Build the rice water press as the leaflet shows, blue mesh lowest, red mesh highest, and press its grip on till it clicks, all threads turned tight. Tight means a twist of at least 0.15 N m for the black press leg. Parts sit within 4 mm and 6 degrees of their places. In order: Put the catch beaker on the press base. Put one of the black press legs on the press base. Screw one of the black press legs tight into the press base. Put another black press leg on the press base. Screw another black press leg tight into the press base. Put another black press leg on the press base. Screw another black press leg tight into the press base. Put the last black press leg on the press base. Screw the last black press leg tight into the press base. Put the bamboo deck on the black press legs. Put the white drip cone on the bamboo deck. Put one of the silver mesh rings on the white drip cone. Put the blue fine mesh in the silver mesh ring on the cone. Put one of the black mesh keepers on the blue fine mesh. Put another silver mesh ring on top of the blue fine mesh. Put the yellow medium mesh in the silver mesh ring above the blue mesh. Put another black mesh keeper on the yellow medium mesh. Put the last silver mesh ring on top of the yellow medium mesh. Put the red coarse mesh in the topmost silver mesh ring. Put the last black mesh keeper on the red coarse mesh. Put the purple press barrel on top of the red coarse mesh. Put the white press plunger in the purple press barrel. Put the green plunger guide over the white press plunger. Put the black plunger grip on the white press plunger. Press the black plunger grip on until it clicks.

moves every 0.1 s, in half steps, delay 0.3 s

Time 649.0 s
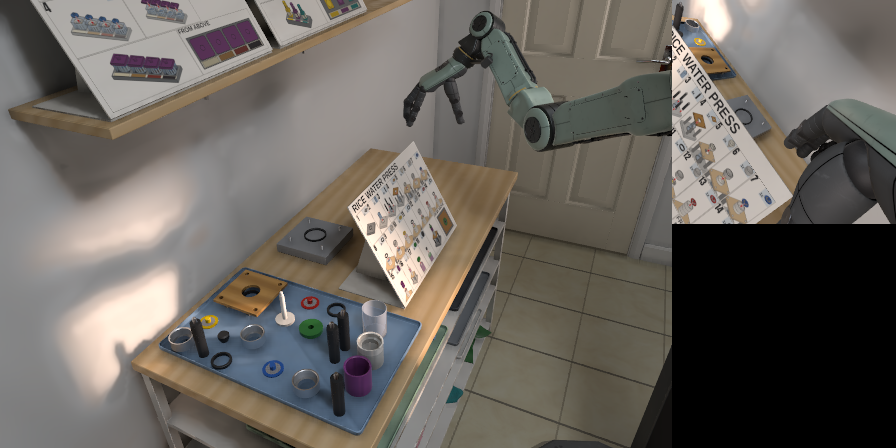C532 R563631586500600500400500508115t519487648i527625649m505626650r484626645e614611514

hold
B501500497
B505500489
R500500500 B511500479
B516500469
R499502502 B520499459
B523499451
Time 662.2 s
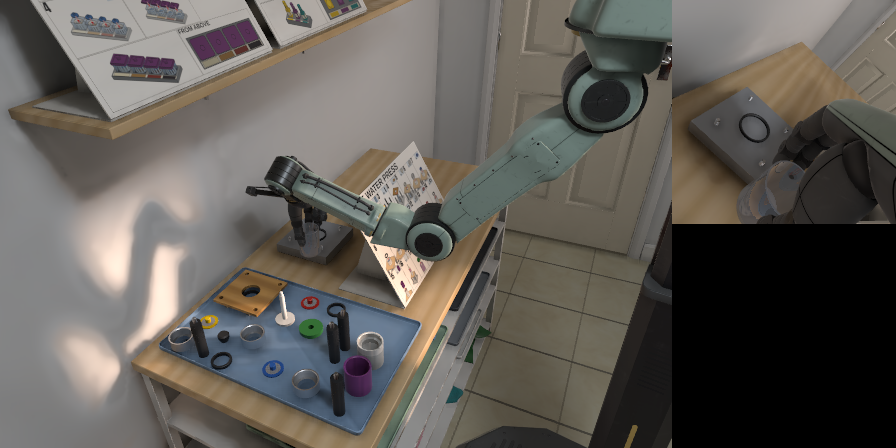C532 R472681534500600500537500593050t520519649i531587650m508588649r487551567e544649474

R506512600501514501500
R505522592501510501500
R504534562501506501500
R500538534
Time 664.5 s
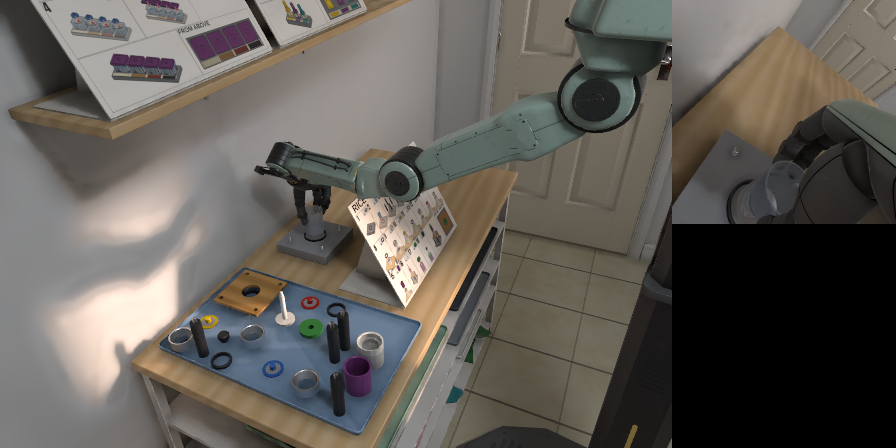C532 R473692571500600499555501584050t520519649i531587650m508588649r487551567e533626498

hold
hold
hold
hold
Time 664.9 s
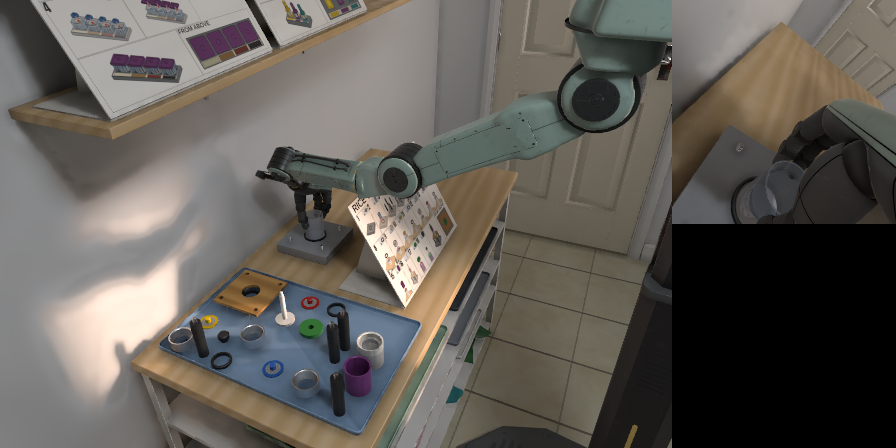C532 R473696571500600499555501584050t520519649i531587650m508588649r487551567e532625499

Rt501510499i499495499m500495499
R500498500t500503500i500498500m500498500
Rt500499500i500501500m500501500
R500496500
R500492500i500501500m500501500
R500486500t500499500i500501500m500501500
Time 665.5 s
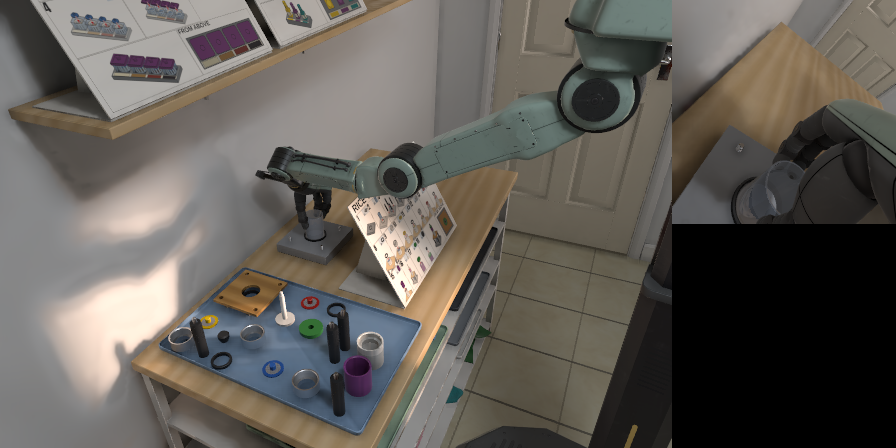C532 R473696571500600499555501584051t520518649i531588650m508589650r487551567e532625499

R500472500t500497500i500503500m500503500
R500458500t500494500i500509500m500508500r500499504
R500456500t500494500i500510500m500509500r500497507
R500464500t500497500i500507500r500498509
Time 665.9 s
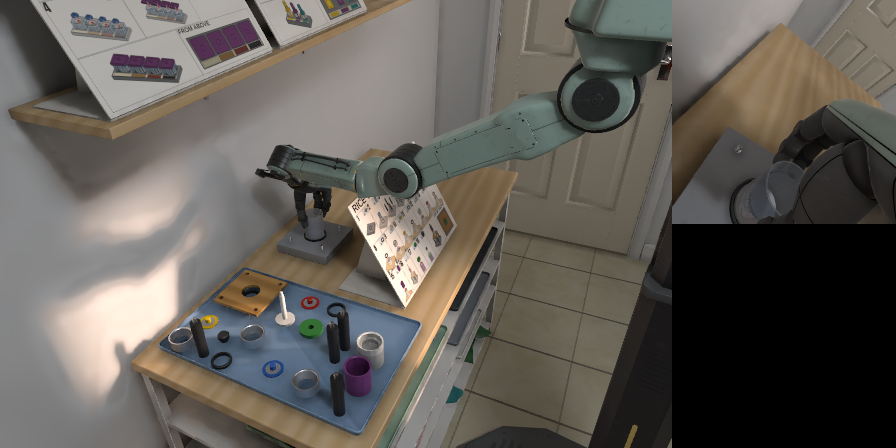C532 R473694571500600499555501584054t520517649i531589650m508590650r487551567e533625499

R500480500t500501500r500499507
Rr500500505
Rr500500503
hold
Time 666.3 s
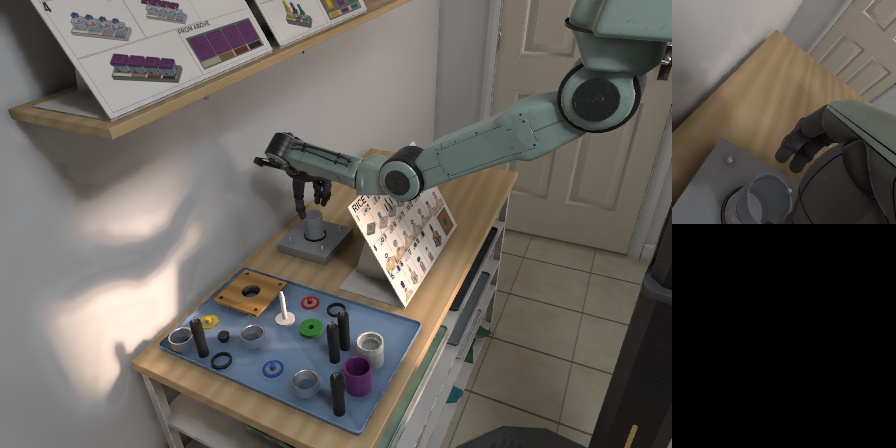C532 R473685571500600499555501584069t520511649i531599650m508599650r487549574e533626498

R500498497t500502500i500498500m500498500r500500501
R500488480501492499500t500505500i500495500m500495500
R501476459501484499500
R502474443501480499500t500504500i500495500m500495500
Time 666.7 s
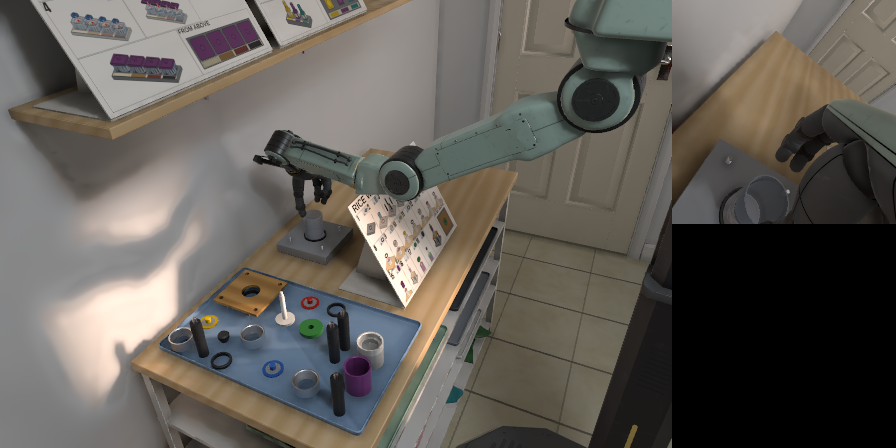C532 R473684571500600499555501584068t520513649i531599650m508600650r487549579e533626498

R502474435501476499500t500504500i500495500m500495500
R502478429501474499500
R503480417501470499500i500499500m500499500
R503480405501466499500t500512498i499494499m500494498r500500498
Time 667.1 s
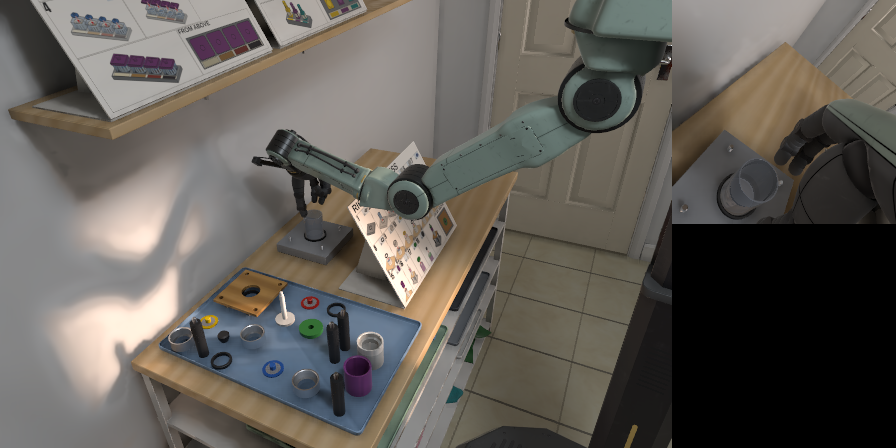C532 R474679562501600500544500590057t520518649i531594650m508594650r487548579e537635492

R506484400500464500500t499502500i500499500m500499500r500500501
R507488398500462500500i500501500r500500501
R509494397500462500500r500500501
R511498397499464499500t500498500
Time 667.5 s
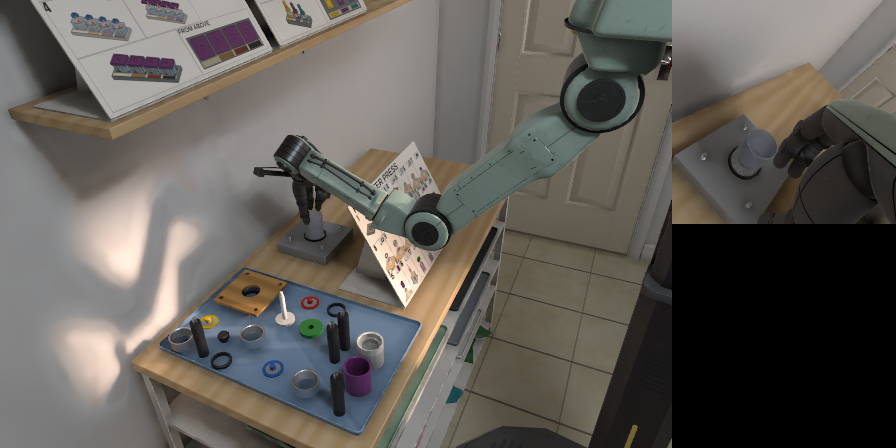C532 R474674543501600502521498598044t520525648i531588649m508589649r487549579e544647481

R516502395499464499500
R517504397499464499500
R520506396499464499500
R523506396499464499500
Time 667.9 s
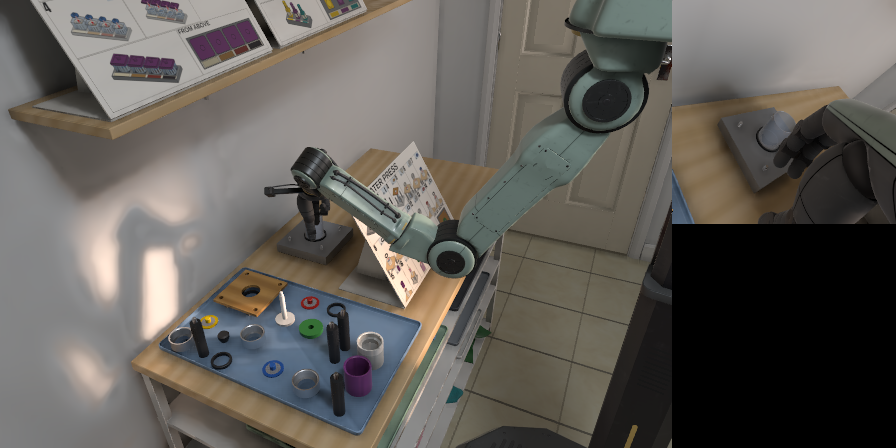C532 R477673521500600503493497600049t519522649i531591650m508590650r487548580e554657469

R524510398497464500500
R527512398496462499500
R530512398496462499500
R531514399496464499500
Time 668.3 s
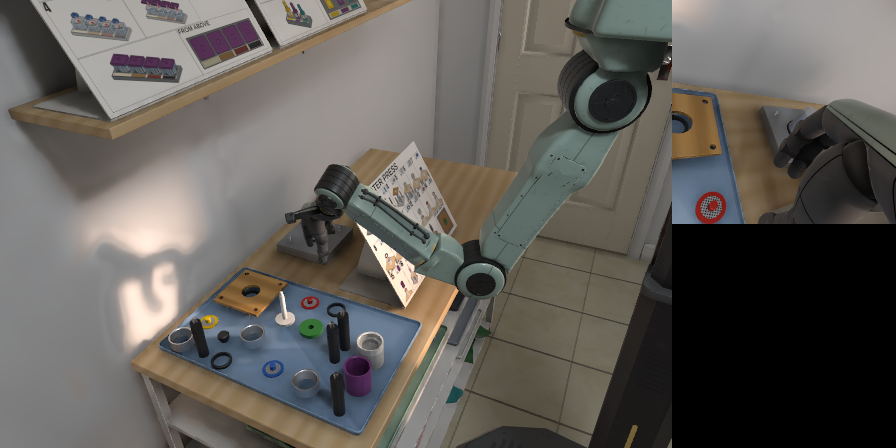C532 R482674498499600503466497594050t519522649i531591650m508590650r487548580e566664460

R534518402497464497500
R536520406497466497500
R529522425496472499500
R521522447497480500500
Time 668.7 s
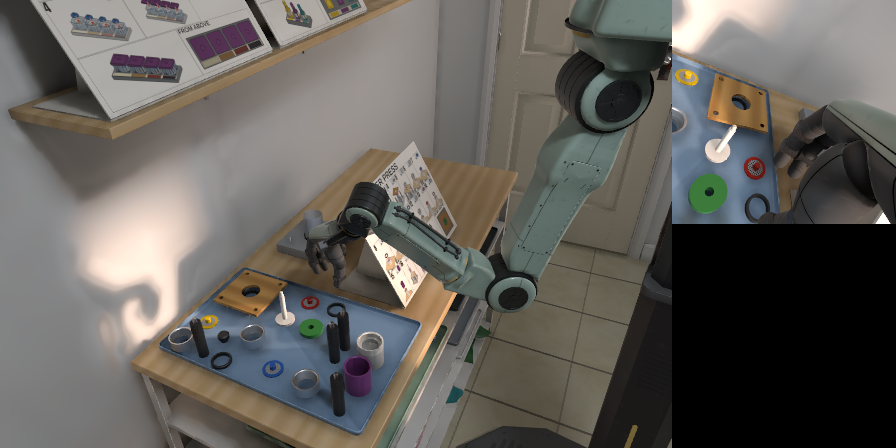C532 R488677476499600501442498581050t519522649i531591650m508590650r487548580e579669454

R511514474497490500500
R503506491
R499502499
hold
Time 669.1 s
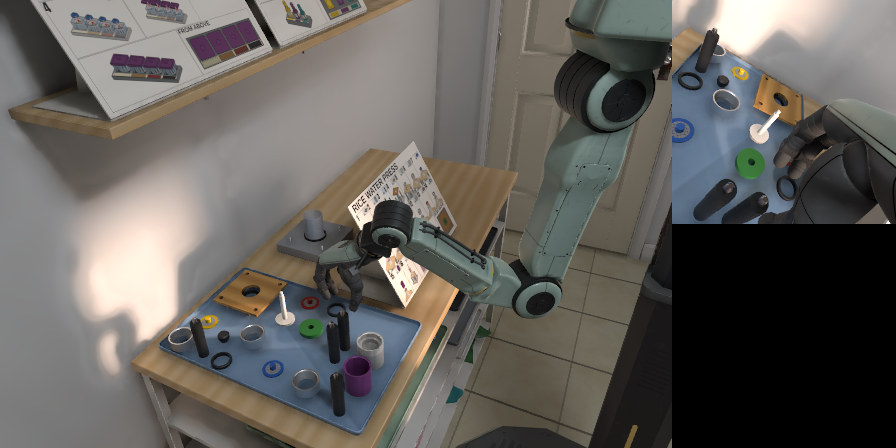C532 R494681461500600501428499569050t519522649i531591650m508590650r487548580e590671451

Rt500502500i500499500m500499500
R500510500t500505500i500496500m500495500
R499524499t500505500
R499538499t500505500i500496500m500495500
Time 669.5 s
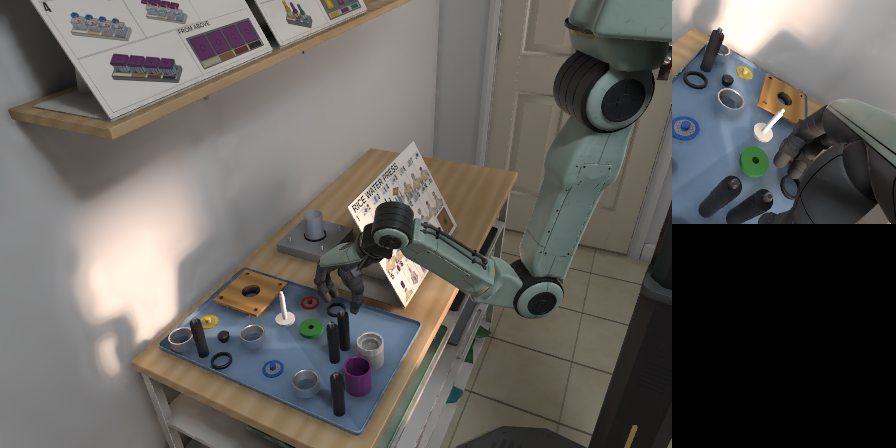C532 R494681461500600500427500569050t519522649i531591650m508590650r487548580e591671452

R500548500t500504500i500496500m500495500
R503542500t500504500i500496500m500495500
R500528500500500500500t500504500i500496500m500495500
R500514500t500504500i500496500m500495500
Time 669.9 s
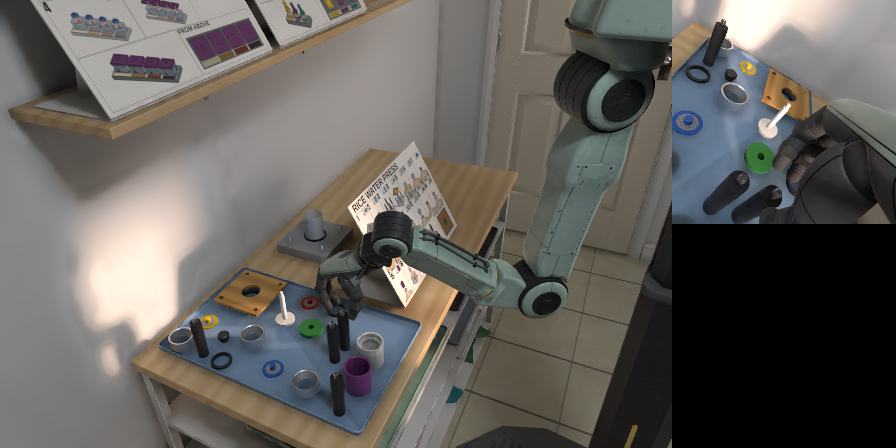C532 R494688461500600500427500569039t519527649i531586650m508585650r487548580e593672452

R500504500t500504500i500496500m500495500
Rt500504500i500496500m500495500
Rt500504500i500496500m500495500
Rt500504500i500496500m500495500
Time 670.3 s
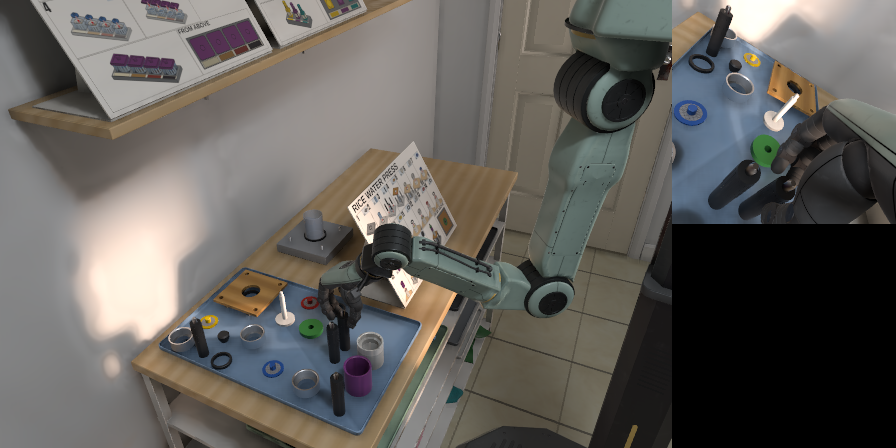C532 R494693461500600500427500569028t520532649i531581650m508578650r487548580e597672452

Rt500499500i500496500m500499500
Ri500496500m500500499
Ri500495500
Ri500495500
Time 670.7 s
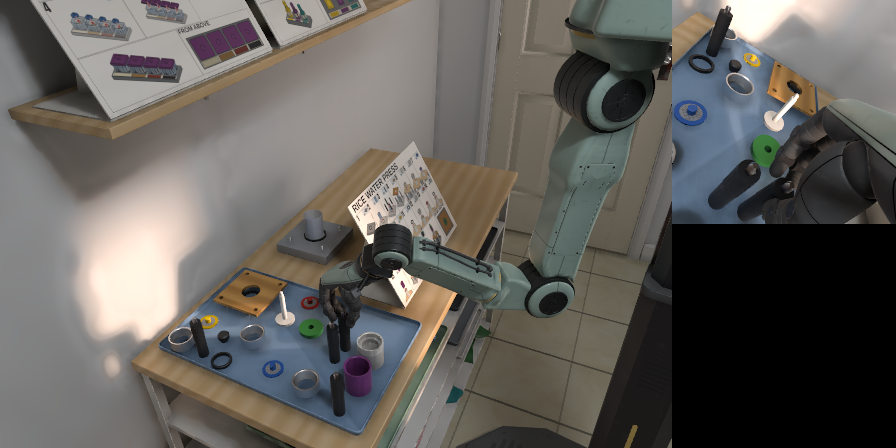C532 R494693461500600500427500569021t520535649i531576650m508574651r487548580e597672452

Ri500495500
Rt500501500i500497500
Rt500506499i499499499m500499500r500500499
Rt500507498r500500497
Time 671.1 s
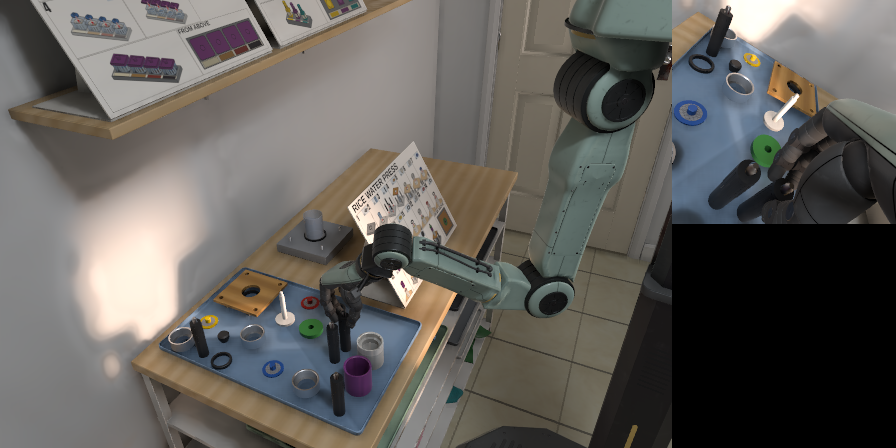C532 R494693461500600500427500569020t520533649i531571650m508574649r487548580e597672452

Rt501506499r500500496
R500496500t501506499i500496499m500497499
R500490500t501506499m500496499r500500497
R500482500t501507499r500500497
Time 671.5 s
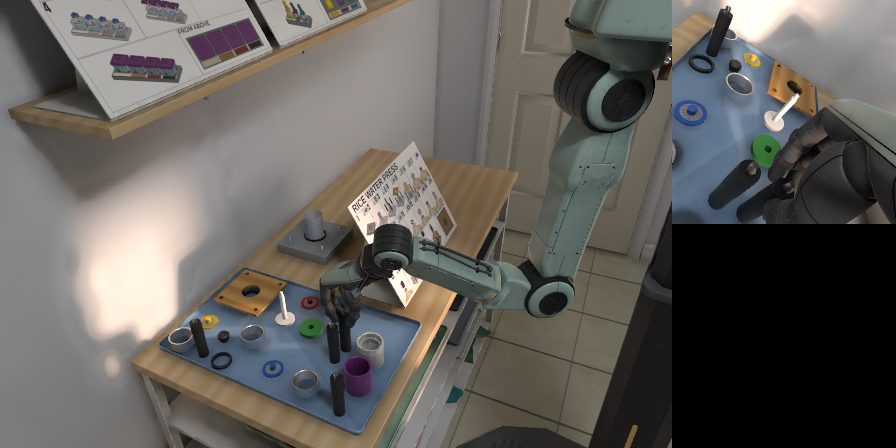C532 R494693461500600500427500569018t519536648i530571650m508574650r487549578e597672452

R500480500i499496499r500500497
R500486500r500501497
Rt501508498m500496498r500501497
Rt501509497i499495498r500501497
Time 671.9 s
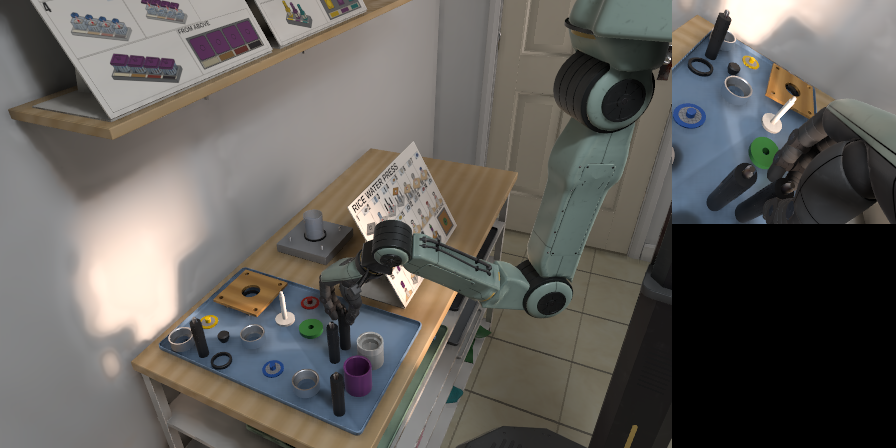C532 R494690461500600500427500569017t519536649i531570650m508573650r487549574e596672452

Rt501510497m500495498r500501497
R500498503500498500500
R492486517500492500500r500501498
R485474536500482500500r500501499
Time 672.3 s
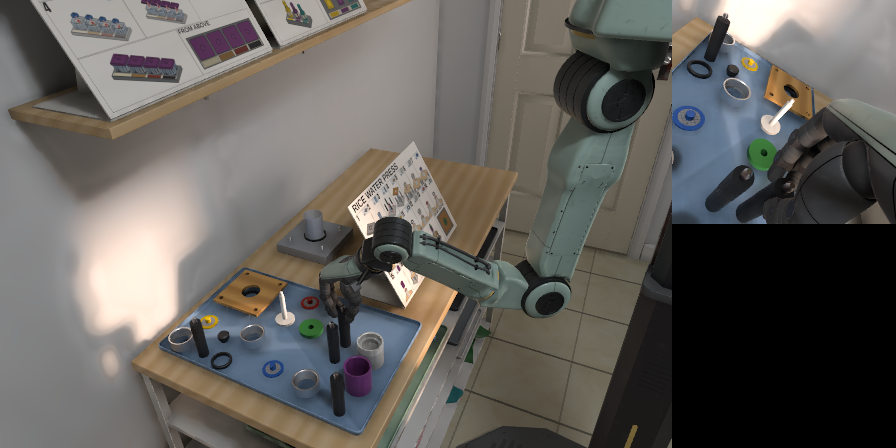C532 R494689461500600500427500569016t520536649i531570650m508573649r487550570e595672452

R477470553501474501500
R471472567501468501500
R468474573500464500500
R467476577500464500500
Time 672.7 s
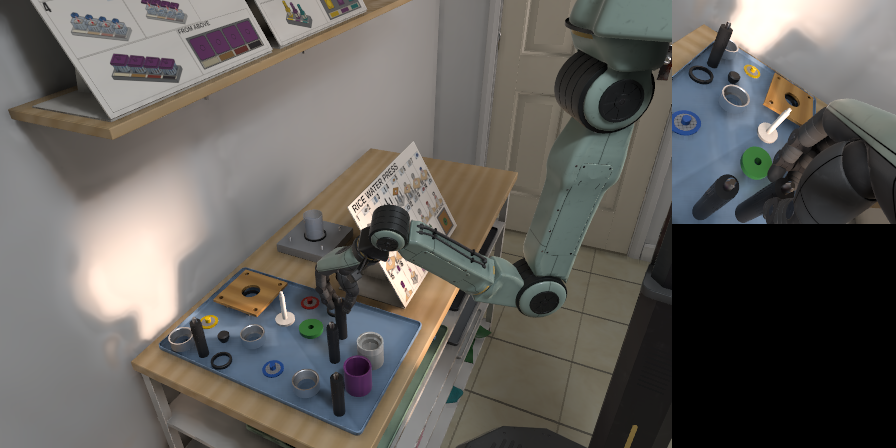C532 R492686466500600500421500561016t520536648i531570650m509573650r487551568e593672453

R466478581500464503500
R469480584500464503500
R471484587501464501500
R474486589501466501500
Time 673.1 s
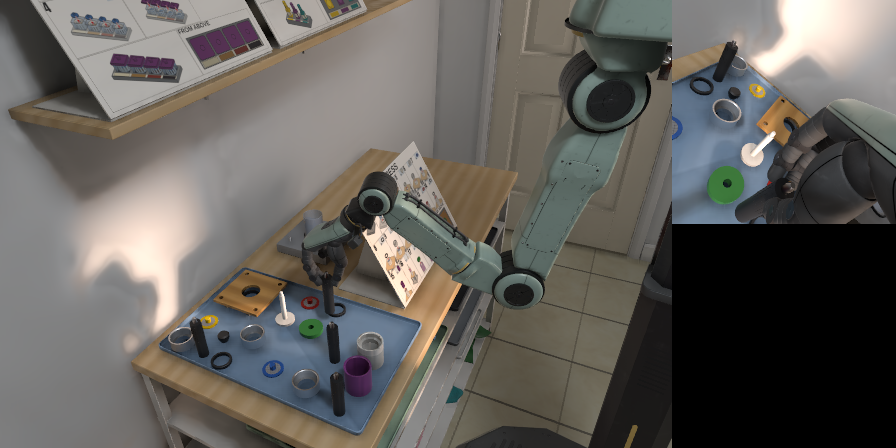C532 R484680482500600500407500538016t520536648i531570650m509573650r487551568e585670457

R477490592501466501500
R481494594500464500500
R488496592500464500500
R493498591501464501500
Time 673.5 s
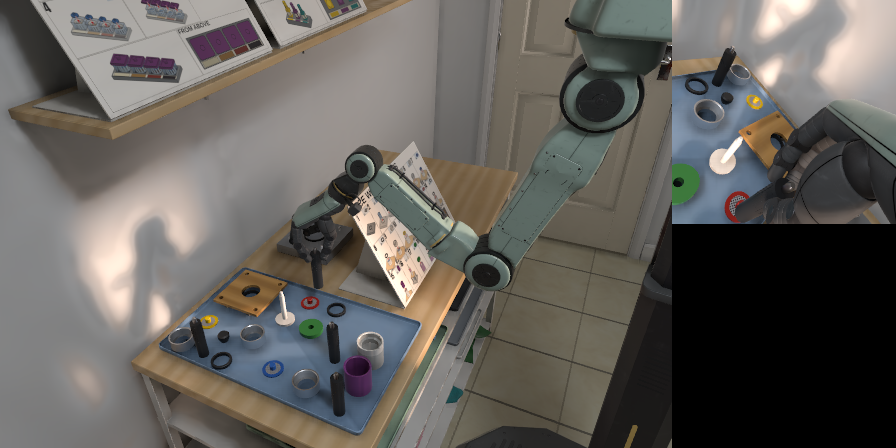C532 R478677502499600500401499511016t520536648i531570650m509573650r487551568e575666468

R496500588501464501500
R498502585500466500500
R501504582500466500500
R502504581500464500500
